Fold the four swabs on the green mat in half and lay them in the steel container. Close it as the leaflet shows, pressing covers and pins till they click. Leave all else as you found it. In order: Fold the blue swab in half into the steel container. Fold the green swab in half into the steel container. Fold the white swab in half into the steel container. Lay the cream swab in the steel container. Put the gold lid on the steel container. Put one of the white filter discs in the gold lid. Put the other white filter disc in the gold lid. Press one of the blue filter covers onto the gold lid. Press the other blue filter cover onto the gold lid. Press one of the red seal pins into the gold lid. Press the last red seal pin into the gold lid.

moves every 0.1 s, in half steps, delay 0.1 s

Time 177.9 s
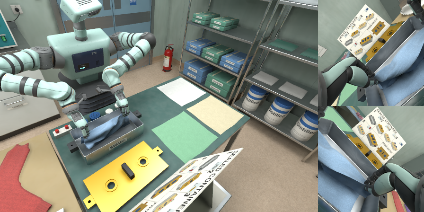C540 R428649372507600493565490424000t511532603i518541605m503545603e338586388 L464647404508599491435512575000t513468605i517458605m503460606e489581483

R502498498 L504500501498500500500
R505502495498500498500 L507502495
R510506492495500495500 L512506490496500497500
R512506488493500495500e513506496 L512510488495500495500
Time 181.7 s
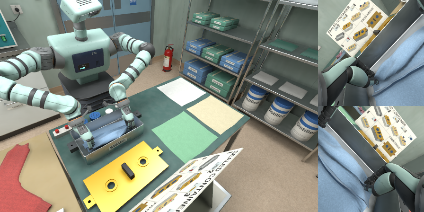C540 R432662367504600496565495424000t511532603i518541605m503545603e345592386 L471662397505600494435508575000t513468605i517458605m503460606e488593479

R499490504 L499492504
R499484504 L497486506
R497476506 L495482507
R495470507500500502500 L492476509502500502500
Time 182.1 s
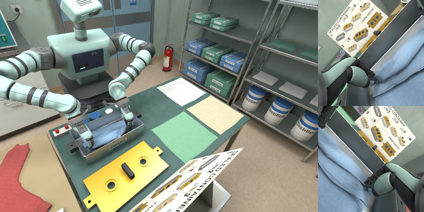C540 R432660368504600496565494424000t511532603i518541605m503545603e344591386 L471661397505600494435508575000t513468605i517458605m503460606e488592479

R495462507 L490470510
R495456507 L490466512502500502500
R492454509502500500500 L488464512
R492454511 L488464512504500501500
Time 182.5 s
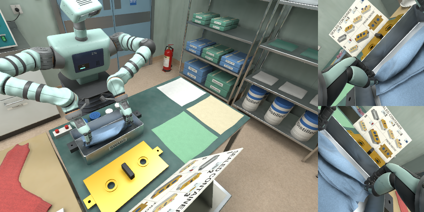C540 R430652369503600496565495424000t511532603i518541605m503545603e342587387 L468655399503600495435506576000t513468605i517458605m503460606e488588480

R492454511502500502500 L489464514
R492456511 L489464514502500502500
R492454513 L491464515e499476508
R492454513502500502500 L489464514
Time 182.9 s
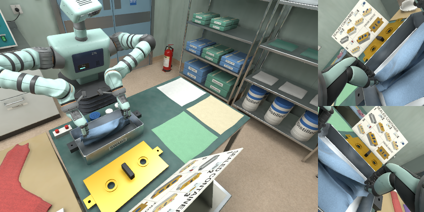C540 R428643370503600498565496424000t511532603i518541605m503545603e339583389 L466647402502600497435504576000t513468605i517458605m503460606e488583482

R492456513 L489464514502500502500
R492456513 L491464515
R492456513502500502500 L491466515502500500500
R492456513 L489466514502500500500
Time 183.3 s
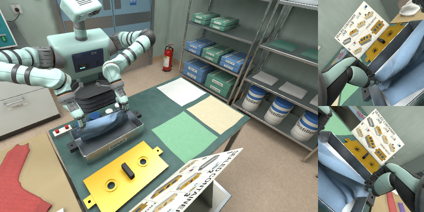C540 R426634373502600499565498424000t511532603i518541605m503545603e336578391 L464640404502600498435503576000t513468605i517458605m503460606e488577484

R492460511 L492468513502500502500
R494468509502500500500 L492474511
R496474510 L494480509
R497482508 L497484506
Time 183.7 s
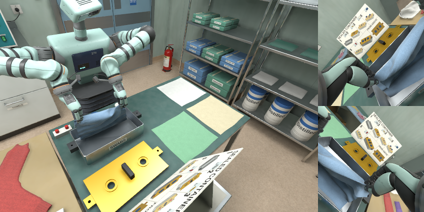C540 R425626375501600500565499424000t511532603i518541605m503545603e334575392 L462634406500600499435501576000t513468605i517458605m503460606e487573486

hold
R500494502 L499496504
hold
hold
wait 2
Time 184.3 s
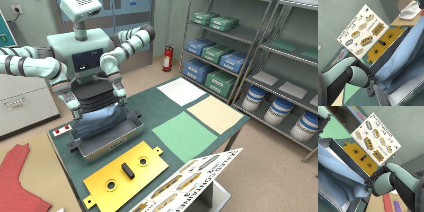C540 R425625375501600500565500424000t511532603i518541605m503545603e334575393 L461633407500600499435501576000t513468605i517458605m503460606e487572486

L497496508
L494494511
R499498504 L489494514
R497498506 L487492518
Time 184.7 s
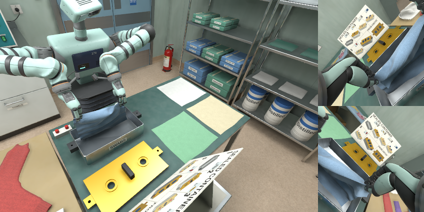C540 R425625375501600500565500424000t511532603i518541605m503545603e334575393 L460633408501600499435501576000t513468605i517458605m503460606e487572486

L482490521
R499498504 L480492523
R502504500 L489498516
R505510497 L499506506502500500500
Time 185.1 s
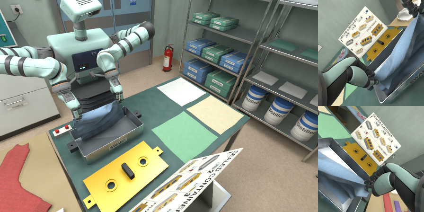C540 R424625375501600500565500424000t511532603i518541605m503545603e333575393 L457632412501600499435501576000t513468605i517458605m503460606e486569488

R509516493e515502496 L507514495
R512520490 L512520488
R512518490 L517520485
R510518490 L515520484
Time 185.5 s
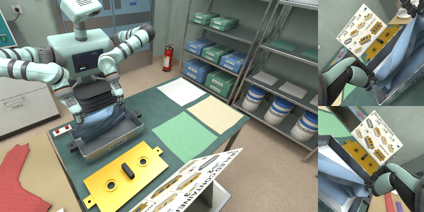C540 R426630373501600500565500424000t511532603i518541605m503545603e336576392 L459636410501600500435500576000t513468605i517458605m503460606e487572486

R510520490 L515520486
R512522490 L517518485
R512522490 L517518485
R512524490 L517518483
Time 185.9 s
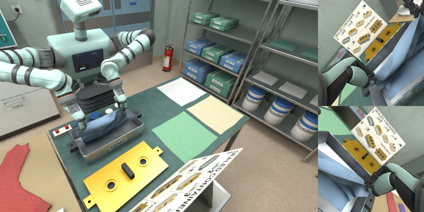C540 R429635370501600500565500424000t511532603i518541605m503545603e339578391 L462641406500600500435500576000t513468605i517458605m503460606e487576484

R512524490 L517520485
R512524490 L515518486
R505520497 L510514492
R497516508 L504508499
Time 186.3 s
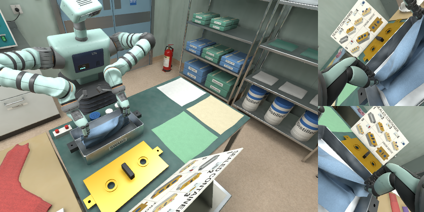C540 R431641367501600500565500424000t511532603i518541605m503545603e342581389 L466646402500600500435500576000t513468605i517458605m503460606e488581482

R489510518 L496502510498500500500
R481508525 L491500517
R479508527 L488498520
R479508527 L488496520
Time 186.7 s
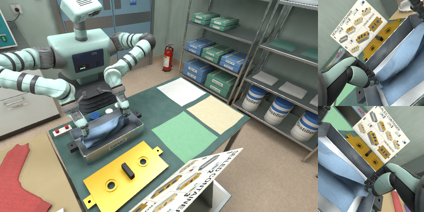C540 R428644370501600500565499424000t511532603i518541605m503545603e340582389 L465647403501600499435501576000t513468605i517458605m503460606e488582482

R481508527 L489496518
R481506527 L489498518
R484506524 L489498516
R486504520 L492498513
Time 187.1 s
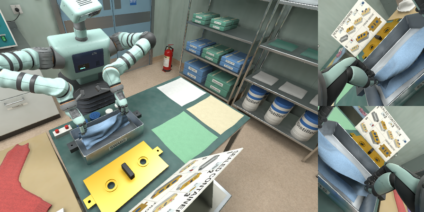C540 R424647376501600500565499424000t511532603i518541605m503545603e336582390 L462647407501600499435501576000t513468605i517458605m503460606e488580483

R489502516 L494498511
R492500513 L496498510
hold
L499496504
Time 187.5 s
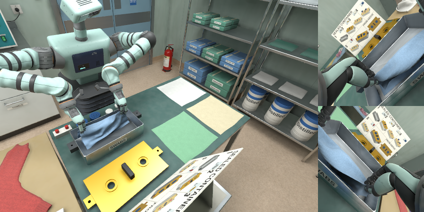C540 R422648378501600500565499424000t511532603i518541605m503545603e334583390 L461647408501600499435501576000t513468605i517458605m503460606e489580484

hold
hold
R504500501 L502500498
R507504495 L507504495
R512508490 L512510492
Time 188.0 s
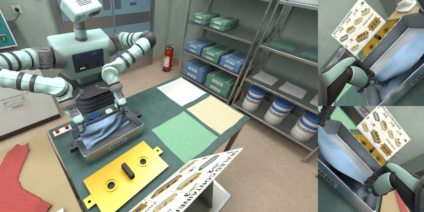C540 R422648378501600500565500424000t511532603i518541605m503545603e335583390 L461647408501600499435501576000t513468605i517458605m503460606e489580484

R514512488 L516514489
R514514488 L517514487
R514514490 L514516488
R512516492 L512518492
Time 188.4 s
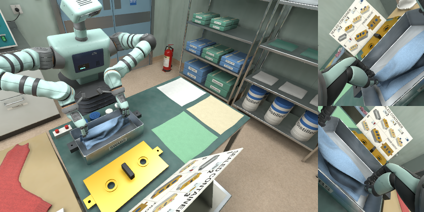C540 R425652375501600500565500424000t511532603i518541605m503545603e338585389 L464651405500600500435501576000t513468605i517458605m503460606e489583482

R509520493 L509520493
R507522493 L507522495
R507522495 L507524495
R507522495 L507524495e495518491
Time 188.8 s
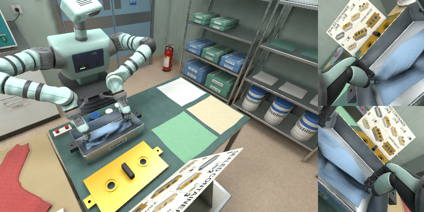C540 R427657373501600500565500424000t511532603i518541605m503545603e341587387 L466656403500600500435501576000t513468605i517458605m503460606e489587481

R507520495 L507522495
R505516497 L505516497
R504510499 L504512499
R502502500
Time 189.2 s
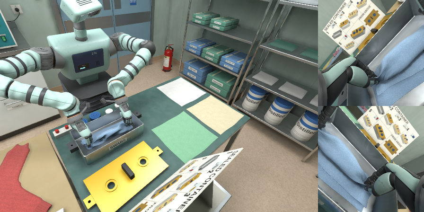C540 R429662371501600500565500424000t511532603i518541605m503545603e343590387 L468661401500600500435501576000t513468605i517458605m503460606e488591480

hold
R500498502
hold
L500498502
hold
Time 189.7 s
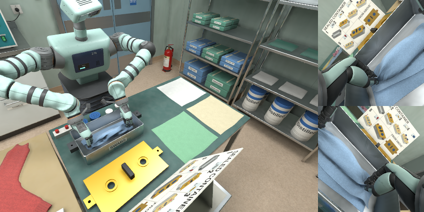C540 R429662371501600500565500424000t511532603i518541605m503545603e344591386 L468662401501600499435501576000t513468605i517458605m503460606e488591480

hold
hold
R500500502498500500500 L499500504498500498500
R499504504494500497500 L499504504495500495500
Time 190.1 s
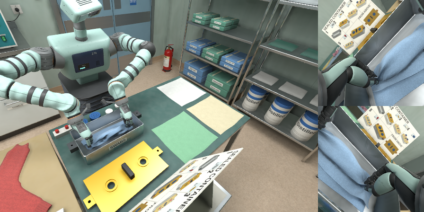C540 R429662371501600500565500424000t511532603i518541605m503545603e344591386 L468662401501600499435501576000t513468605i517458605m503460606e488592480

R499504504495500495500 L499502504495500495500
R500502502496500497500 L502500502
R500500502 L502500500498500500500
hold
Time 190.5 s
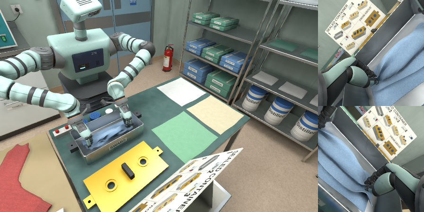C540 R429663371503600497565495424000t510533603i518541605m503545603e343591386 L468663401503600497435505576000t513468605i517458605m503460606e488592479

L502502502
hold
L500500502
R500502502
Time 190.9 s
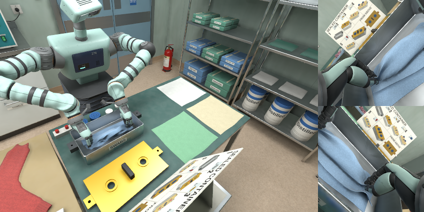C540 R429663371503600497565495424000t510533603i518541605m503545603e343591386 L468663401503600496435505576000t513468605i517458605m503460606e488592480

hold
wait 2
Rt504511496i498490495m501500500 Lt501485494i500509496m501503498
R500500500t503502499i499500499m500505501 L499500504t501496498i501498500m500493500
Rt503492501i500515502m500510502 L497500506t500509499i501486500m500485500
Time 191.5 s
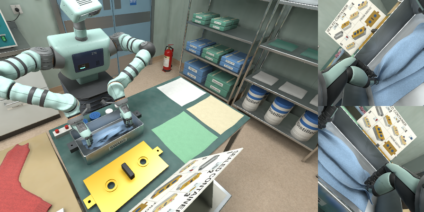C540 R429663371503600497565495424000t509533603i517541605m504546603e343592386 L468663401503600496435505576000t513468605i518458605m504459606e488592479

R500500500t504488502i501518501m500511502 L497500506t500514499i500482500m500481500
R502500500t504486502i501518500m500511502 L497498506t500517500i499482499m500483500
Rt502488501i500515499m500508501 L497498506t500515500i499489500
Rt501491500i500511499m500506501 L497498506t499511500i500497500m500496500
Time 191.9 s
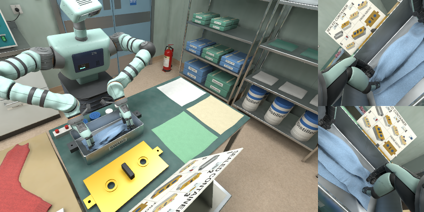C540 R429663371503600497565495424020t513524604i518555605m504556605e343592386 L467663402503600496435505576026t513479604i518440605m503441605e489592480

R500500500i500508499 Lt499508499
R500500500t500494500i500505500 L497500504t499505500m500501500
R502502500t500505500i500501501m499500500 L497500506
Rt500514498i500493500m500497499 Lt500496500i500503499
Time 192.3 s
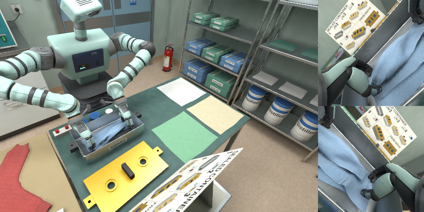C540 R429663371503600497565495424031t514518604i518564604m504559605e343592386 L467664402503600496435505576035t513487604i518439605m503439605e488592480

Rt501520496i500489499m500495499 L499500504t501489499i500506499m500503499
Ri500490499 Lt501484498i499509498m500504499
Lm500504499
Rt500503499i500498500m500498500 Lt500491499i500505499m500504499
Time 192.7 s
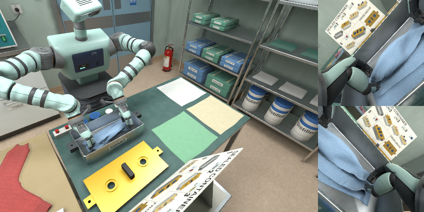C540 R430664370503600497565495424007t514535601i518554604m503555604e344592386 L466664402503600496435505576020t513476603i517446604m503442605e489592480

Rt499498501 Lt500498500i500502500m500503500
Rt499496502i500501501m500499501 Lt500501501i500500501
Rt499495502i500502501 Lt500503501i500499501
Ri500503501
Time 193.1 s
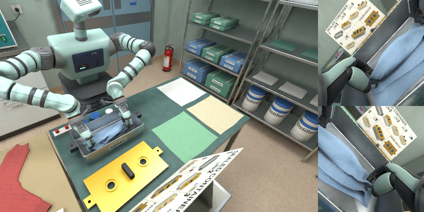C540 R430663370503600496565495424008t514533602i518554604m503555604e344592386 L466664402503600496435505576013t513472603i517448604m503445604e489592480

Rt499497501
Lt499503501
Rt499498501
hold
Rt500498501 Li500499501
R500500502m500500501 Lt500502501m500500501
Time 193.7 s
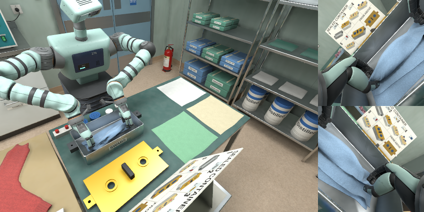C540 R430663370503600496565495424012t513530604i518555605m503554604e344592386 L466664402503600496435505576016t513475604i517448605m503445604e489592480

R502498500502500502500 L502494500502500502500
R502496498506500503500 L502488498505500505500m500501501
R502496498 Li500501500
R502496500 L500494500t500499500m500502500
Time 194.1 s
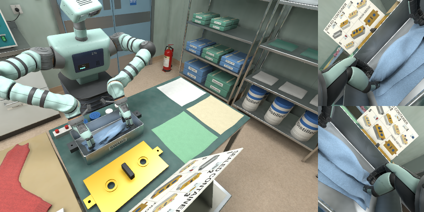C540 R430663370502600499565498424014t513529604i518556605m504553605e344591386 L467662402501600498435502576018t513477604i517447606m503445606e489591480

hold
Li500501500
hold
Lt500499500i500501500m500501500
hold
R500500502500500502500
Li500501500
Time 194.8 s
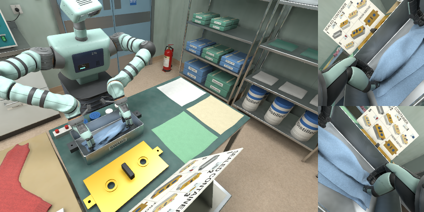C540 R430663370502600499565498424014t513528604i518556605m503553605e344591386 L467662402501600498435502576015t513475604i517448605m503447605e488591480

Lt500499500m500501500
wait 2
Rt500503499i500498500m500499500 Lt500496499i500503499m500502499
Rt500508498i500495499m500498500 Lt500491498i500506498m500503499
Rt501514495i500492498m500496499 Lt501486496i500510497m500505498
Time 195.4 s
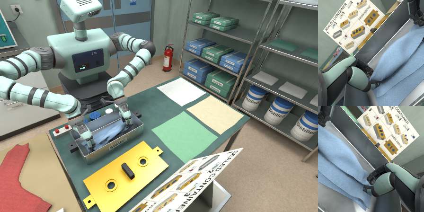C540 R430663370501600499565498424014t513529604i518556605m504553605e345591386 L467662402501600498435502576012t513474604i517450605m504449605e489591480

Rt501514495i499492498m500496499 Lt501486495i500509497m500505498
Ri499493498m500496499
Lt501490496i499507497m500503499
hold
Rt501509497m500497499
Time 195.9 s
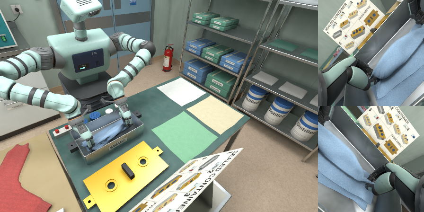C540 R430663370501600499565498424001t513537602i517550604m503550604e345591386 L467662402501600498435502576000t513466602i517454604m503454603e489591480

Li500508497
R500496502i500494498 Lm500503499
R500494502m500496499 L499494504
R499492504 L499490504t501490496
R499486504t502509496i500493498 L499488504
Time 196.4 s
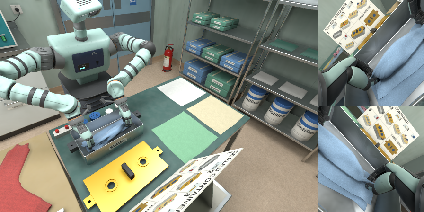C540 R430663370501600499565498424000t513537602i517550604m503550604e344591386 L467662402501600498435502576000t513466602i518454604m503455603e489591480

R499482504 L499486504i499508497
R497480504 L499482504502500500500
R497476506m501496499 L499480506
R497474506502500500500 L497478506t501489496
